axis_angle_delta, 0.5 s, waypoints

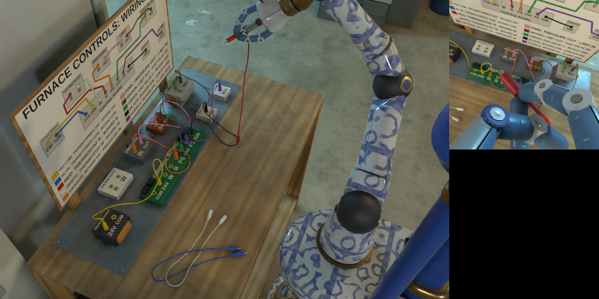R 493 -210 1378, 73 13 -67, -7 -96 -27, 14, tips 0 29 102, 7 -1 142, -8 -1 142. Base. Camera 138 685 2071, 26 -58 -77, -91 -41 1

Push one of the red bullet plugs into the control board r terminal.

position: 0.0 -4.3 -11.3; rotation: -0.86 -0.05 0.50 28.1; gripper: 1.3; thumb: 0.0 0.0 0.0; index: -1.5 -0.1 -0.8; middle: 1.5 -0.1 -0.8
